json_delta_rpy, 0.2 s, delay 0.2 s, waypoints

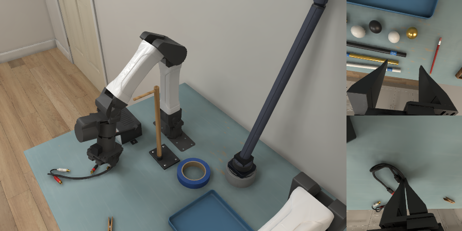R 326 -286 20, 25 8 -96, -32 95 0, 5. L 398 292 112, 5 -3 -100, 4 100 -2, 75. Camera 559 381 831, -44 -61 -66, -81 59 0

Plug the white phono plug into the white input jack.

{"right": {"position": {"x": 6.9, "y": 3.4, "z": 1.0}, "rotation": {"roll": 0.1, "pitch": -0.3, "yaw": -22.9}, "grip": 0.00}, "left": {"position": {"x": 0.0, "y": -0.2, "z": 0.0}}}
